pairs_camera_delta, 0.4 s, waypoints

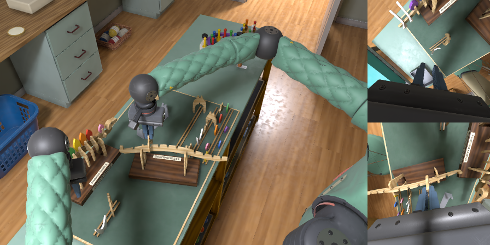R -119 42 1124, 0 69 73, -99 -11 10, 6. L -307 195 898, 0 68 73, 97 -19 17, 20. Camera 1069, 0 -68 -73

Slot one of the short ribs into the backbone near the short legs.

R: position x=-1 y=+7 z=+6 rotation rx=+0.0 ry=+0.0 rz=+0.1 grip=-5 | L: position x=+0 y=+0 z=+0
